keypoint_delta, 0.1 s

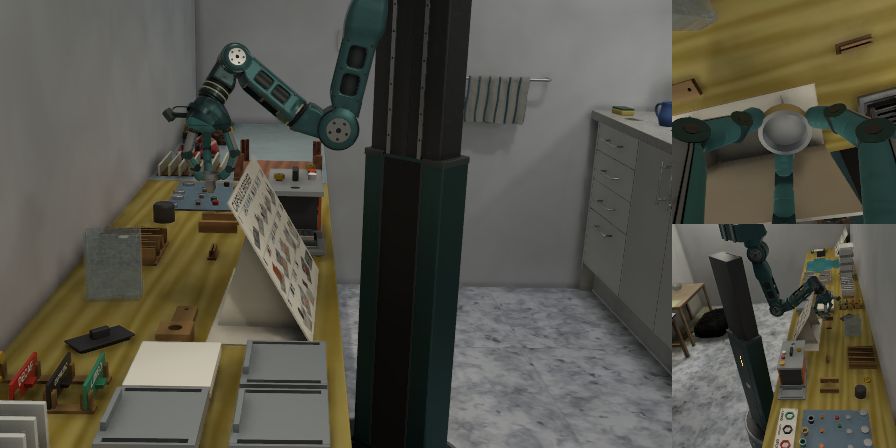R -257 383 1730, 3 100 -2, 70 0 71, 42, tips 0 -29 152, 27 15 152, -25 14 152. Base. Camera 620, 1 27 96, 100 -3 0

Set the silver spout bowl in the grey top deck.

R508486551509500513494500485t500512496i484491493m517490493 B500500500
